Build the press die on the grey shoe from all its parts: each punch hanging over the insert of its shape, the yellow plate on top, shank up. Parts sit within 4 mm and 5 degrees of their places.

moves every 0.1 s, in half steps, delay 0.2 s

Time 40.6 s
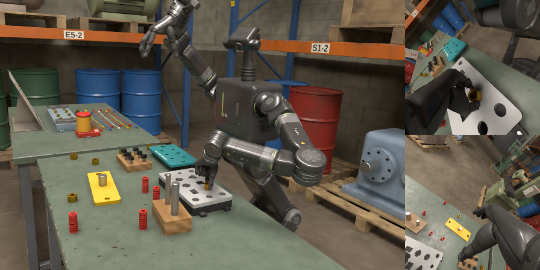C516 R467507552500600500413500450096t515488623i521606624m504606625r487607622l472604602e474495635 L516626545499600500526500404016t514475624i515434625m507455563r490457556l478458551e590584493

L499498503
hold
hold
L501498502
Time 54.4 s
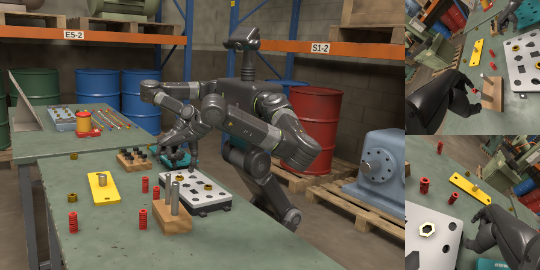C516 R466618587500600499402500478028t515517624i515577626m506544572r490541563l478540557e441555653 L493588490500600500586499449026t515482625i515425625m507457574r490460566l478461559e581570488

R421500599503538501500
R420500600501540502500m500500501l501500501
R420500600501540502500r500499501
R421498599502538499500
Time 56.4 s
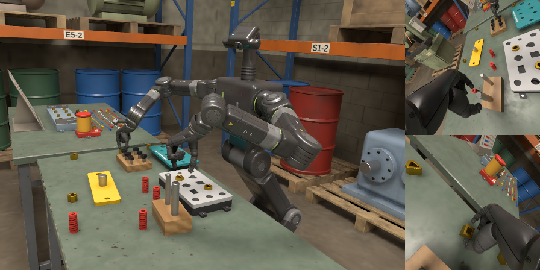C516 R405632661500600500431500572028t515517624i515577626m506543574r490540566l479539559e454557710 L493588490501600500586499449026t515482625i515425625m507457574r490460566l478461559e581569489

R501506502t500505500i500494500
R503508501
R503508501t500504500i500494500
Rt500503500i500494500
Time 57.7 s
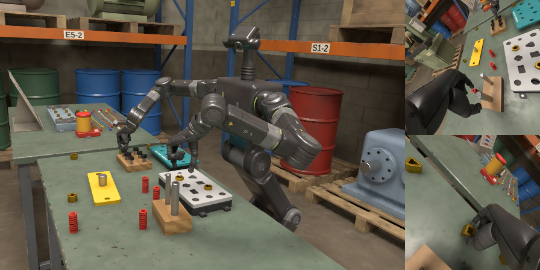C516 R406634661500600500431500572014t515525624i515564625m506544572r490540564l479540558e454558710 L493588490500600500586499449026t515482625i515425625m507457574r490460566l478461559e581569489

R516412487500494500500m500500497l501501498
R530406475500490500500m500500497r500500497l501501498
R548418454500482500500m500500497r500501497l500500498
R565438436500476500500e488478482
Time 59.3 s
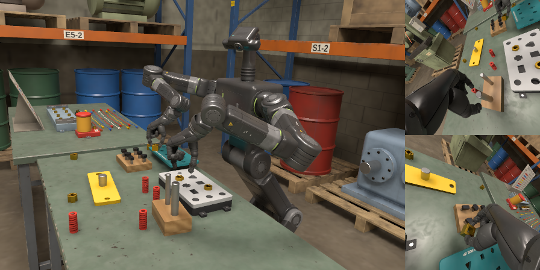C516 R457609608499600500401499513014t516526624i515564625m507545563r490543556l478542551e442539668 L493588490501600500586499449026t515482625i515425625m507457574r490460566l478461559e581570488

R590498413499466498500
R590496413500466500500
R592498412500466500500
R592498412497466499500
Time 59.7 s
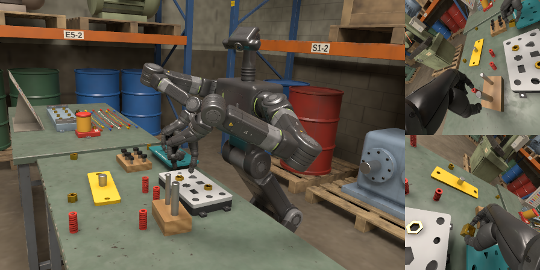C516 R476609589500600501401500489014t516526624i515564625m507545563r490543556l478542551e446536642 L493588490501600500586499449026t515482625i515425625m507457574r490460566l478461559e581570488

R590498413497466499500e546532412
R584502416499468498500e539570425
R573522429499472498500e533602439
R556544447497478499500e531610456
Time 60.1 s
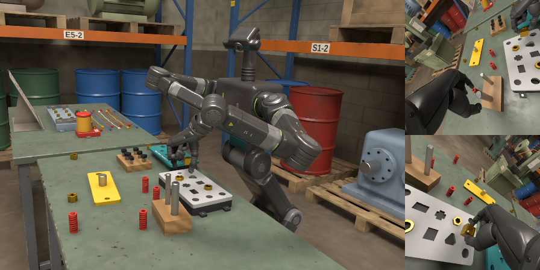C516 R495609570500600501407500464014t516526624i515564625m507545563r490543556l478542551e456539620 L493588490500600500586499449026t515482625i515425625m507457574r490460566l478461559e581570488

R532556471497488499500e521600480
R510552490498494501500e512576496
R501532502e504544503
R500512504
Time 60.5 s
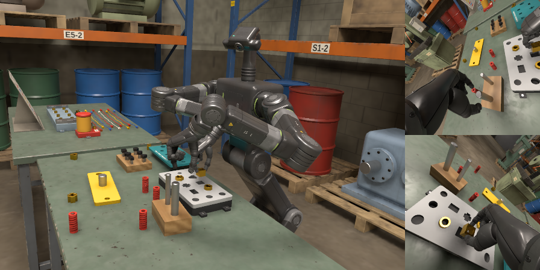C516 R508619558500600501414501450014t516526624i515564625m507545563r490543556l478542551e462563611 L493588490500600500586500449026t515482625i515425625m507457574r490460566l478461559e581570488

hold
R499498503
hold
hold
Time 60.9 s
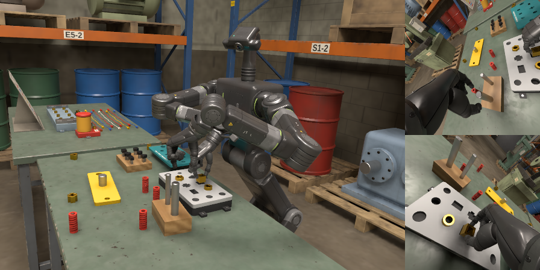C516 R507622558500600500414500449014t516526624i515564625m507545563r490543556l478542551e462565611 L493588490500600500586499449026t515482625i515425625m507457574r490460566l478461559e581570488

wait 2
R499496503
hold
R500498504
R500498504
R499500503
R498502501500498500500e498516505
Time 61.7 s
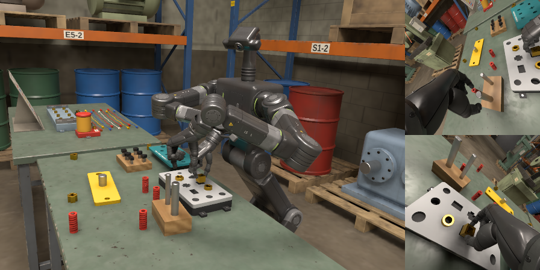C516 R507622558500600500414500449014t516526624i515564625m507545563r490543556l478542551e462565611 L493588490500600500586499449026t515482625i515425625m507457574r490460566l478461559e581570488

R498504501e498524508
R499506503498498501500e502520504
R499508503e500520504
R500510504e502520504
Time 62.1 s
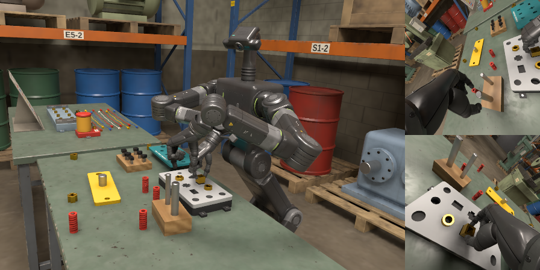C516 R507623558500600500414500448014t516526624i515564625m507545563r490543556l478542551e461569613 L493588490500600500586500449026t515482625i515425625m507457574r490460566l478461559e581570488

R502510504e504520503
R501512502e504522503
R501508502e504520503
R501508502e504518503
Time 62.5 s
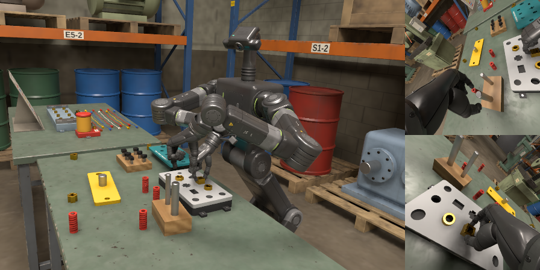C516 R507626558500600500415500448014t516526624i515564625m507545563r490543556l478542551e462573614 L493588490500600500586500449026t515482625i515425625m507457574r490460566l478461559e581570488

Re504514503
hold
R499498503
hold
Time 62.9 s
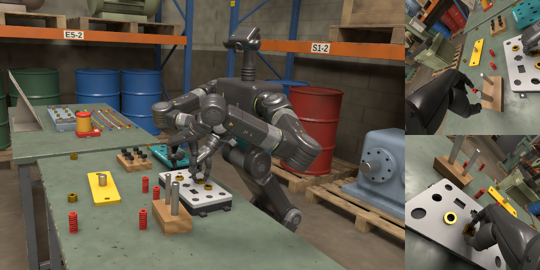C516 R507627558500600500415499448014t516525624i515564625m507545563r490543556l478542551e462576614 L493588490500600500586500449026t515482625i515425625m507457574r490460566l478461559e581570488

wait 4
Rt500510498i501491498
R500496504t500501500i500499500
Rt500499500i500501500
R499492503t500498500i500501500
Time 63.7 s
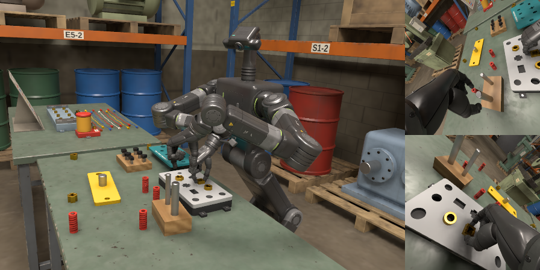C516 R507627558500600500415500448014t516525624i515564625m507545563r490543556l478542551e462576615 L493588490500600500586499449026t515482625i515425625m507457574r490460566l478461559e581570488

R494466506t500498500i500501500
R482442512500502500500t500498500i500502500
R445452529500504500500t500493500i500509500m500499503r500499502l500499502e458456536
R409478546500506500500t499492500i500512500m500500506r500498506l500499503e435428569
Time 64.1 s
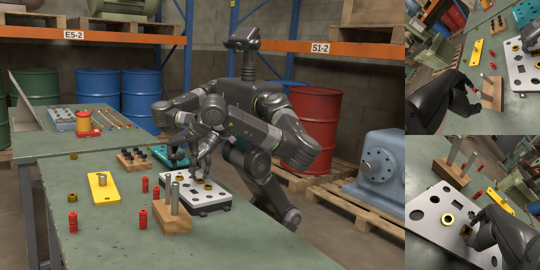C516 R505621559500600500414499448018t516522624i515566626m507545563r490543556l478542551e460572615 L493588490500600500586500449026t515482625i515425625m507457574r490460566l478461559e581570488

R388492558500508500500t499494500m500500506r500499504l501497504e429422592
R385494561499508498500m500500506r501497504l501499505e439446607
R384498562502508499500m500499505r501498504e448474619
R384498560500508500500m500499504l500500503
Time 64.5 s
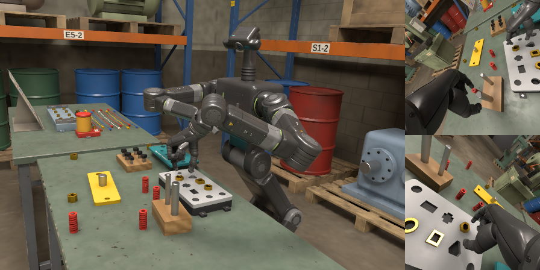C516 R487618568500600500412499452030t515515624i515578626m507544569r490542560l478539555e450561628 L493588490500600500586500449026t515482625i515425625m507457574r490460566l478461559e581570488

R386498559500508500500r500500502
R384498560500508500500r499500502l500500501
R384498560501508502500l500500501
R384498560501508502500r500501501
